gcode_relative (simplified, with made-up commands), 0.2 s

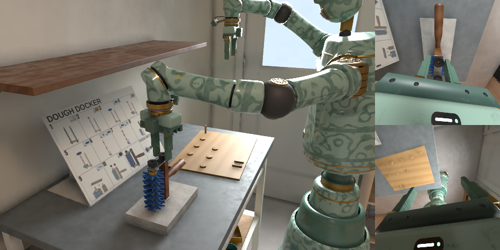R 495 -120 361, 0 0 -100, 0 -100 0, 110. L 519 540 178, -1 0 -100, -96 28 1, 33. Base. Camera 179 1216 552, 34 -87 -36, -93 -36 -1

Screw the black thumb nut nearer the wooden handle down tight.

T2 G91 G1 X-0.5 Y0.6 Z0.0 A0.2 B-0.3 C17.1 S32.6
